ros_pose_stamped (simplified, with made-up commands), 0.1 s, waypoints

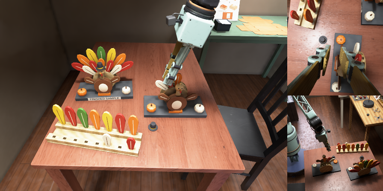R 512 -547 239, 25 -2 -97, -3 -100 1, 27. Base. Camera 608 4 616, 0 -76 -65, -100 -1 2
pose: {position: {x: 0.5116, y: -0.5467, z: 0.2389}, orientation: {x: 0.992, y: -0.013, z: 0.128, w: 0.008}}
gripper: {position: 0.0267}
base: {forward: 0.0000, left: 0.0000, turn_left: 0.000}

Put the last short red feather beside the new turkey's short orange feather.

pose: {position: {x: 0.5715, y: -0.4639, z: 0.2190}, orientation: {x: 0.991, y: -0.039, z: 0.131, w: 0.005}}
gripper: {position: 0.0272}
base: {forward: -0.0001, left: 0.0001, turn_left: 0.000}
